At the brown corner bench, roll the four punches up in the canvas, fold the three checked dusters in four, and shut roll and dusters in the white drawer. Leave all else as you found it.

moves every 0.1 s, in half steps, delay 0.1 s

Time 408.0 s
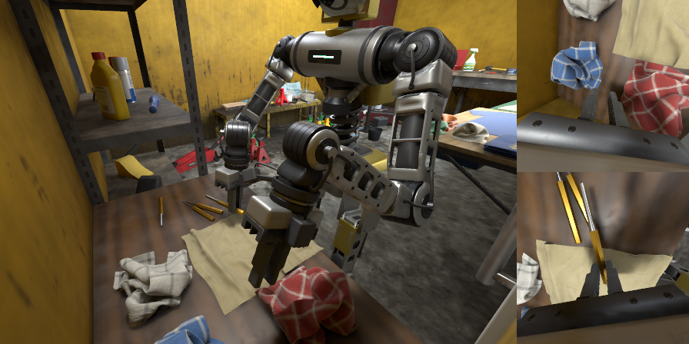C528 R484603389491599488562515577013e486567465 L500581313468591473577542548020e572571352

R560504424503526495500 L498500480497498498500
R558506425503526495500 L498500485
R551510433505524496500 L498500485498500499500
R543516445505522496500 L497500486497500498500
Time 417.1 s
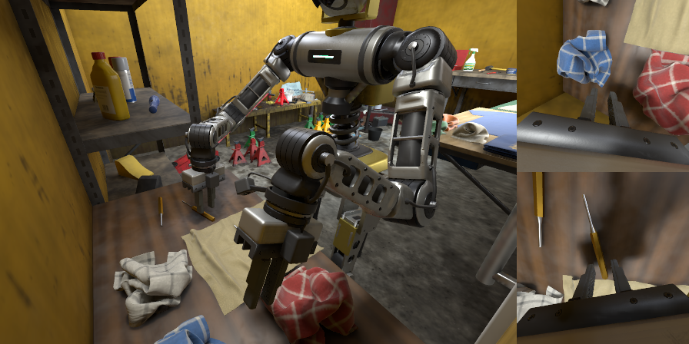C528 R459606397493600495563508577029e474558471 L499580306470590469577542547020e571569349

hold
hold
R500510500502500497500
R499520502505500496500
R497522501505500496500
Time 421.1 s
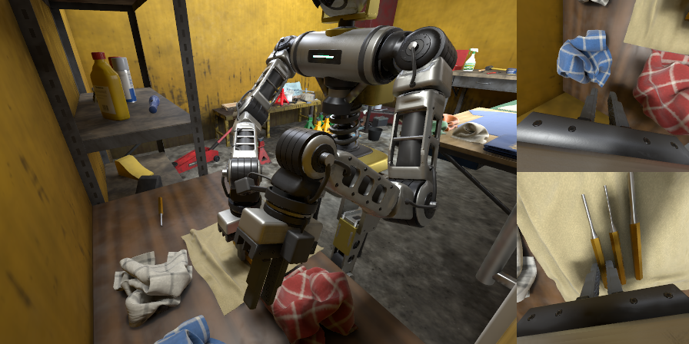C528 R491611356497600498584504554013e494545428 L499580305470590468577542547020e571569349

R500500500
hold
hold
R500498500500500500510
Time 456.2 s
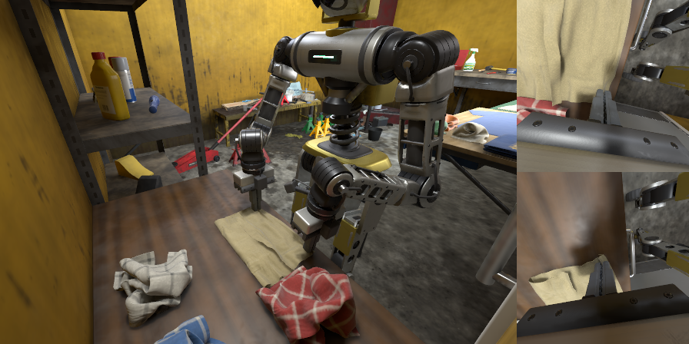C528 R497611403503600496584499555002e499576474 L529611361489598514584501555002e597581381

hold
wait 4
R502496504497500505500 L500496500497500505500
R507486507493500512500 L500484500493498512500
R509470505486500519500 L498466499489498519500
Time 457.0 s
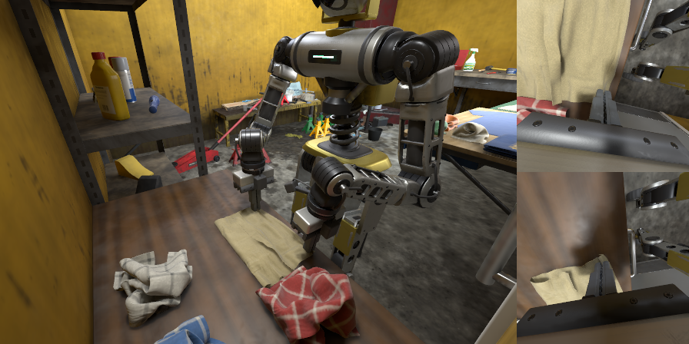C528 R497611403501600494584503554002e500576476 L529610361487598512584505555002e599580382

R505460503483502525500 L497454498486498522500
R498456496483502525500 L491452492485498521500
R489454491485500521500 L486452489483498520500
R482456487487500518500 L481454486487498518500
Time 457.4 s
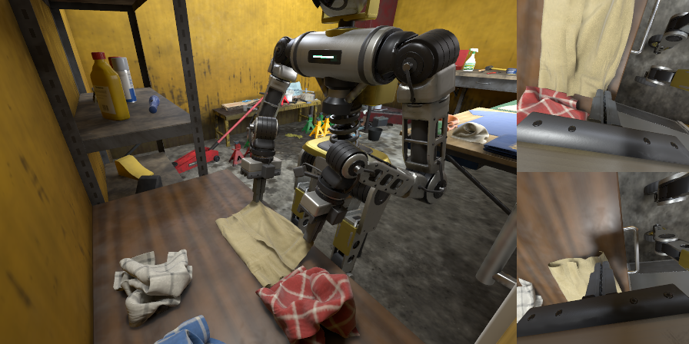C528 R497602403483597482582524552002e499576479 L528600360471596501581523555002e603580385

R479460485488500516500 L478456482488498516500
R477464481490500513500 L473460479490498513500
R473468479492500509500 L468464476492498509500
R468474476494500506500 L464470475494498506500
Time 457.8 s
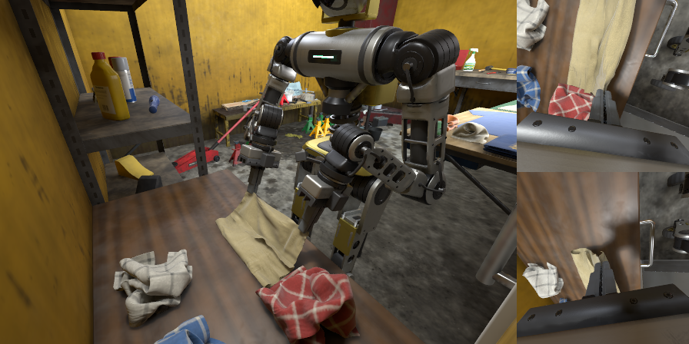C528 R493594400474593474579536550002e497575478 L523592357462592493577536553002e601580383

R465482476495500504500 L462480474495500504500
R464488475 L461486471496500502500e461500469
R465492474 L461490471e459498468
R463494473498500499500 L459496470499500497500e457496471
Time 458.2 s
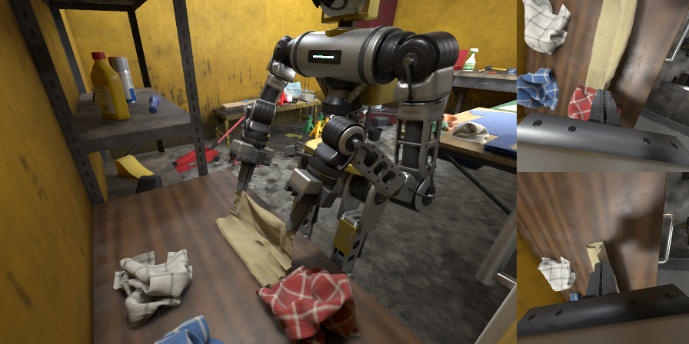C528 R486589395471591471578540548002e493573474 L515587351459591490575540552002e591581377

R464498475499500497500 L459500470500500496500e454494472
R464504475501500494500 L461504471501500494500
R466510475504498490500 L463508473502500492500
R468512476505498489500 L465514474504500490500
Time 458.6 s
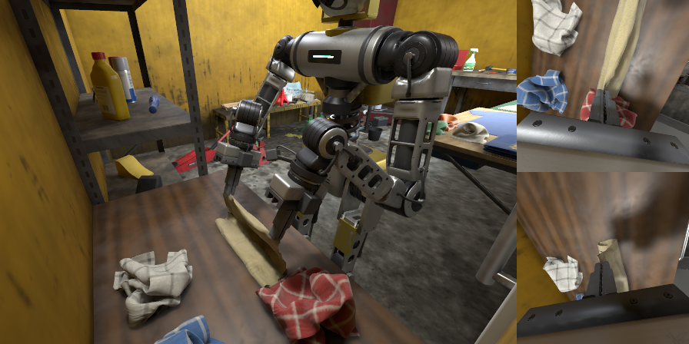C528 R477589389474592472579537549002e489570468 L505587344463592490577536553002e578579369

R469516478505500489500 L466518475505500489500
R470522479505500489500 L468524476505500489500
R473526479506498487500 L469528478506500487500
R477530481507498485500 L472534481506500487500
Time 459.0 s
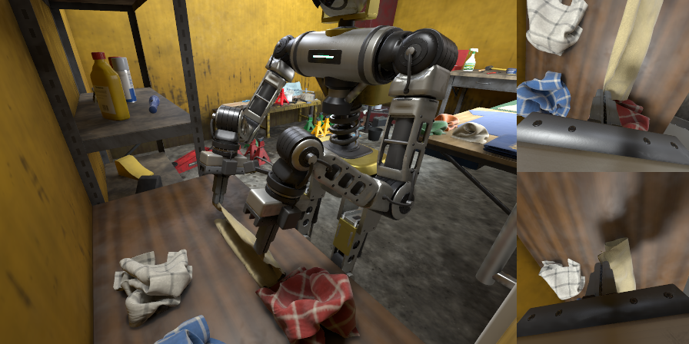C528 R471593384482595475581529550002e487568465 L499591339470595493579529554002e571577366

R479532485507500485500 L478536482507500485500
R484536488507500485500 L483540485507500485500
R487538487507498485500 L485542486508502484500
R492540490508498484500 L490546489506502483500
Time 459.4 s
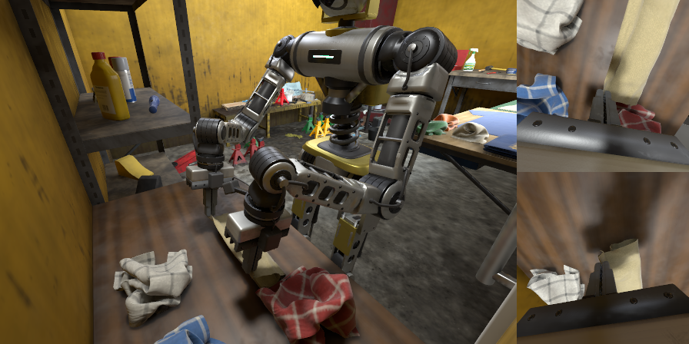C528 R466601380495598481584515553002e486564458 L493600335483599499582515555002e562573362

R495540492506498483500 L495546492506500483500
R501536498504500486500 L500538496504500486500
R503526499504500490500 L504526498501500491500
R504514500 L506514499500500496500
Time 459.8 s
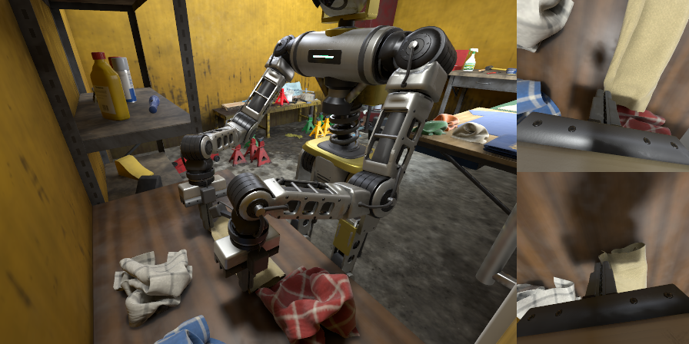C528 R465609379505599485584504554002e486563455 L492608333494600503584503554002e559571361

hold
hold
L500500500
hold
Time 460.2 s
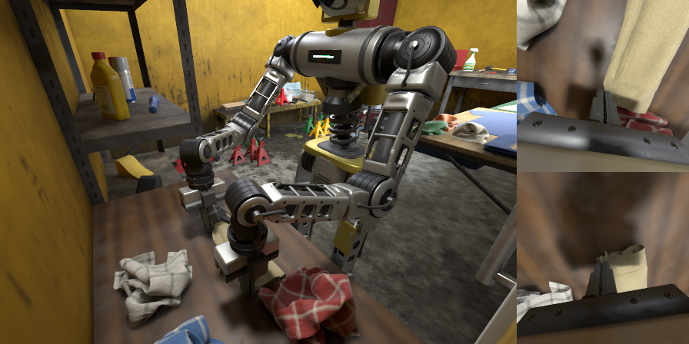C528 R466610379507599486584502554002e486563454 L493610333496600503584502554002e559571361

hold
hold
R497500498 L498500499
R495500497 L497500498
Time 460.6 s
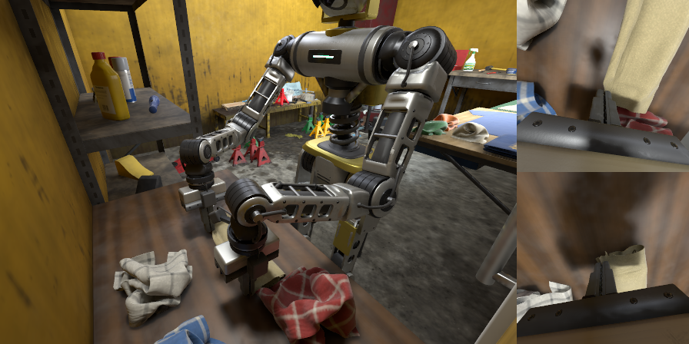C528 R466610379507599486584502554002e486563454 L493610333496600503584502554002e559571361

R493498496 L495498497
R493498496 L495498497
R493498496 L495498497
R493498496 L494498494
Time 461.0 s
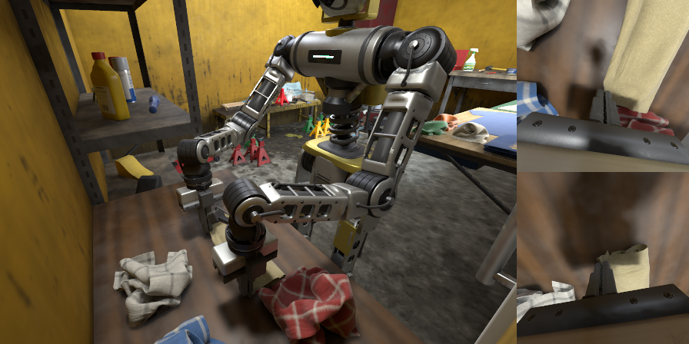C528 R464610378507599486584502554002e486562453 L492610333496600503584502554002e558571360

R491498495 L494498494
R490500496 L495498497
R492500498 L495498497
hold
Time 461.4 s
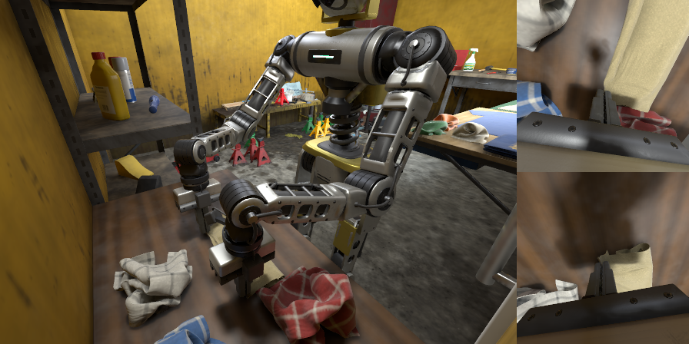C528 R462610377507599486584502554002e485560452 L491610332496600504584502554002e557570360

R498500499
hold
hold
hold
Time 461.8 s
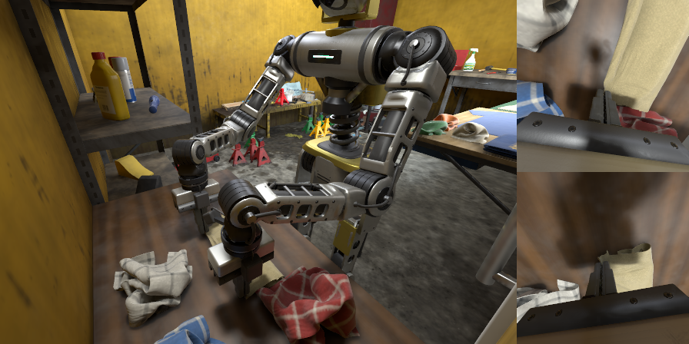C528 R462610377507599486584502554002e485560452 L490609331496600503584502554002e556570360

hold
R497500498500500500505 L497502498500500500510
R495500497500500500507 L495502497500500500507
R493500496 L493500496
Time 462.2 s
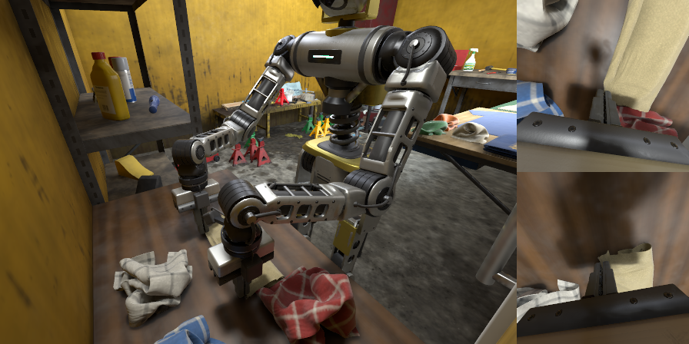C528 R462610377507599486584502554004e485560451 L490610331496600503584502554002e556570360

R495500497500500500506 L495500497
R497500498 L497500498
R499500497500500500503 L498500499500500500507
R501496498499500502500 L500496500
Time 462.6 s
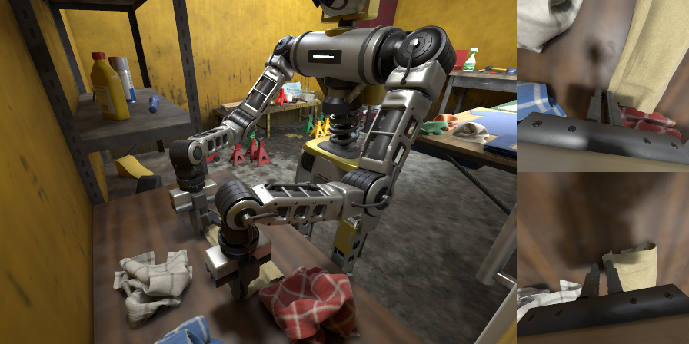C528 R461610376507599486584501554014e484559450 L489610330496600503584502554008e555569359

R502490501498500503500 L502492501499500502500
R509480505497500505500 L507480507497500505500
R515470507497500505503 L513468510497500505500
R514470508498500503500 L513468510498500503500
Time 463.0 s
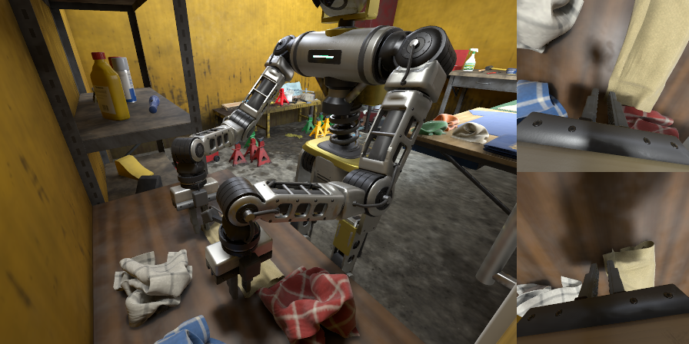C528 R461607376505599485584504554017e485560452 L489607331494600502584504554018e556570360

R512476507499500502500 L509476508498498503503
R507486504 L507488504
L502496501500500500500
L500500500
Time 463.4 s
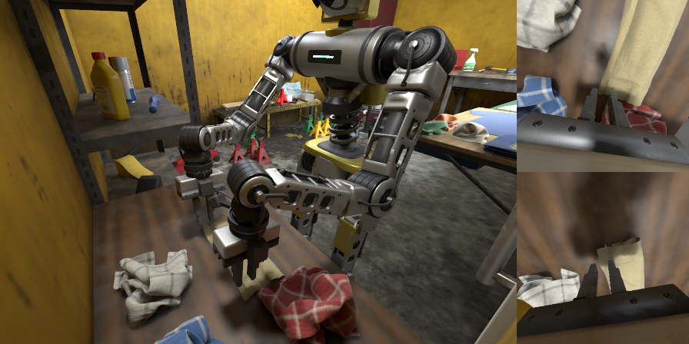C528 R464602378503599483584507554020e485561454 L492602333491600501583507555021e559571361

hold
hold
hold
hold
R508502484497500498506 L489502510503500502505
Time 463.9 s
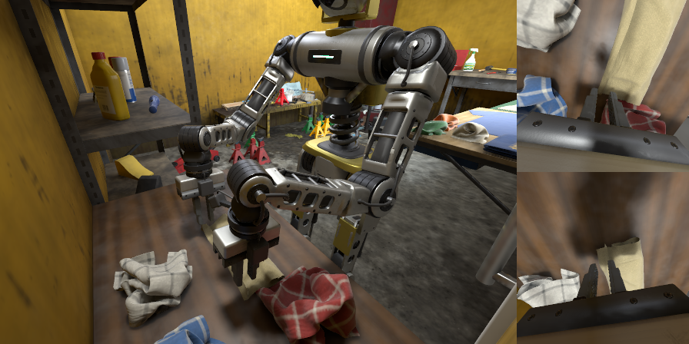C528 R464602378503599484584506554020e485561454 L492602333492600501583507555021e558571360

R515504467495500497517 L480504521508500502517e491498504
R520506456494500494500 L472508530513502506500
R521510450494500491509 L467510534516502508508
R517514461494498491500 L473514528517500506500
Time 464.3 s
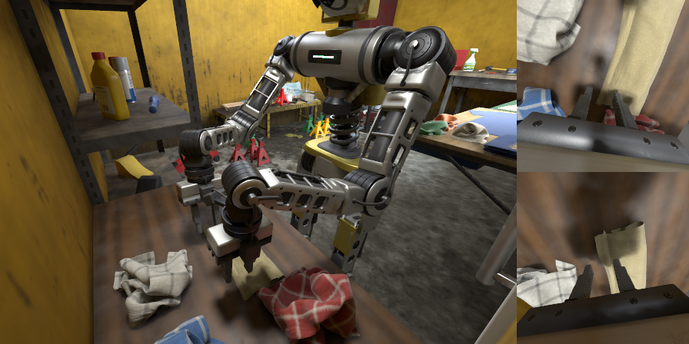C528 R468604369508598479584505554046e487559448 L486604339488599510584505555045e555571362

R508516475495498492506 L482518517514500504503
R502522485499500494500 L490522508511502502500
R499524490500500496493 L493524503507502500493
R494520494500500496500 L492520498504500500500
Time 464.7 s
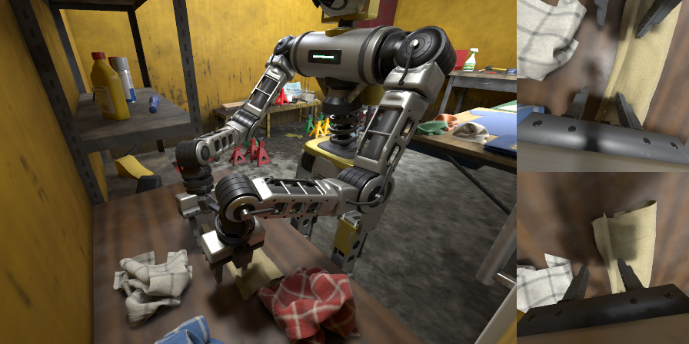C528 R469608365512597478584501554044e488558444 L483608341487597519584501554048e553570363

R491512492499500497481 L490512496504500500476
R486506489 L488506493
R481502489500500500491 L485502491500500500491
R485500491 L485500491
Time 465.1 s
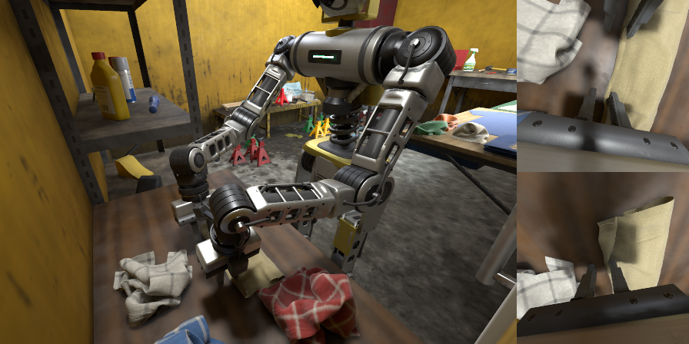C528 R466610363514597478584500554016e487554441 L481610340487597520584500554016e551568362

R490500494 L490500494
R495500497 L495500497
hold
hold
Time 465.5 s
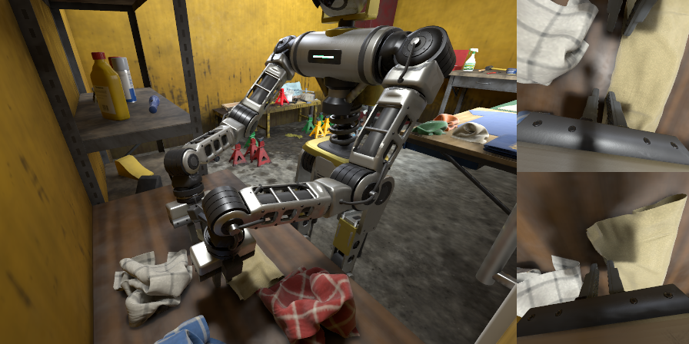C528 R465610362514597478584500554016e487553439 L479610339487597520584500554015e549567361

hold
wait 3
R499484502501500503509 L503484499497500501510
R499468509503500507525 L507466497493498500527
R500462523505500510500 L520462494487498499500
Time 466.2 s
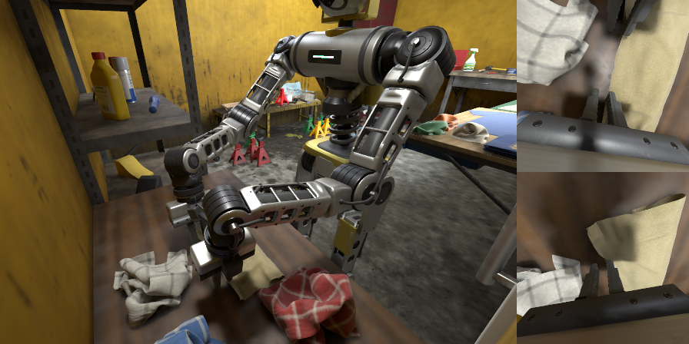C528 R465608362512597478584501554039e486553441 L480608339486597519584501554039e550567362

R502466539508502514514 L537468492485498498517
R510476560509502515500 L556474492483500497500
R517486576512500515509 L570482496482500496511
R525498574514500511500 L572496504485500491500
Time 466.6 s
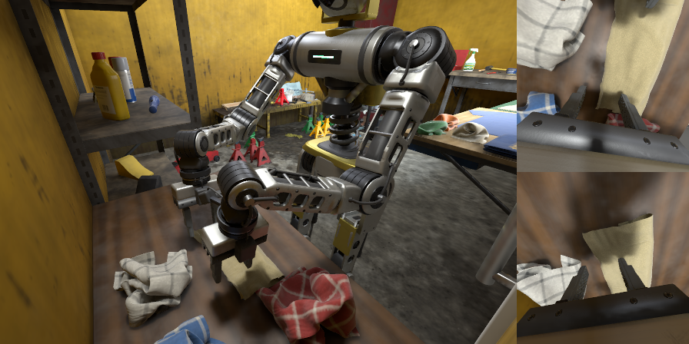C528 R465601370503599483584507554055e486558448 L487601337487599508583506555059e556571362

R532508562516500505500 L566508510488500488504
R530516547516500500500 L553516514493500489500e540514503
R523518531513500498500 L539518512497498489500
R514512516 L519512507
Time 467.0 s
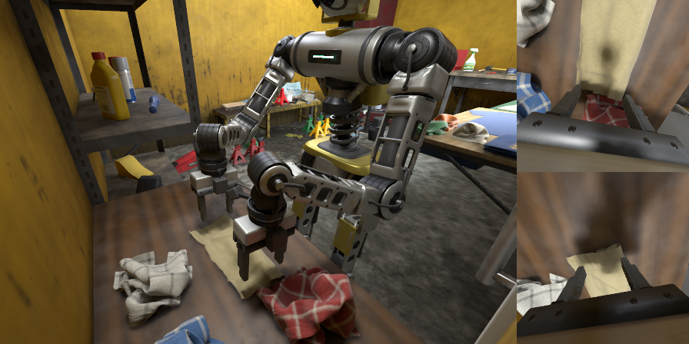C528 R472603385498600495584505554064e487565457 L503603339495600498584505554074e568576364

R504504505503500499503 L505504503499500497500
hold
hold
hold
